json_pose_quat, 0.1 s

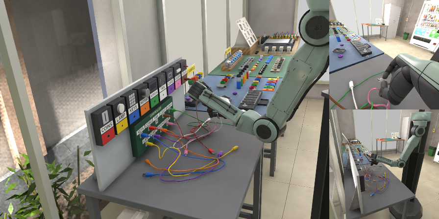R 172 -521 935, -12 -48 -87, -98 18 3, 1, tips 20 41 130, 24 67 132, 8 54 76, -14 52 67. Base. Camera 825 767 1550, -26 -89 -36, -95 31 -8
{"arm": {"position": [0.172, -0.521, 0.935], "rotation": [0.206, 0.621, -0.741, 0.149], "gripper": 0.001, "thumb": [0.020, 0.041, 0.130], "index": [0.024, 0.067, 0.132], "middle": [0.008, 0.054, 0.076], "ring": [-0.014, 0.052, 0.067]}, "base": [0.000, 0.000, 0.000]}

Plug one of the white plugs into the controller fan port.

{"arm": {"position": [0.149, -0.522, 0.895], "rotation": [0.213, 0.562, -0.786, 0.143], "gripper": 0.000, "thumb": [0.026, 0.065, 0.115], "index": [0.030, 0.045, 0.117]}}
